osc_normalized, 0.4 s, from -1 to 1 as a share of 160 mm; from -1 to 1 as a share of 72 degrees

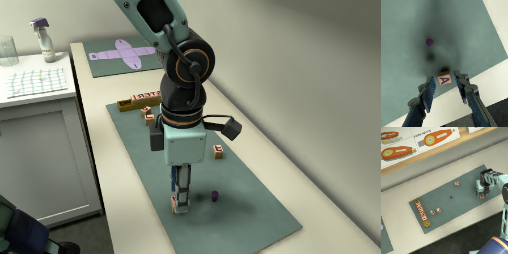R 470 8 58, 0 0 -100, 8 -100 0, 42. Base. Camera 432 -331 476, 12 79 -60, 99 -12 5

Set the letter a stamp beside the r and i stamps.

[0.002, -0.003, -0.071, 0.000, 0.000, 0.000, 0.39, 0.000, 0.000, 0.000]
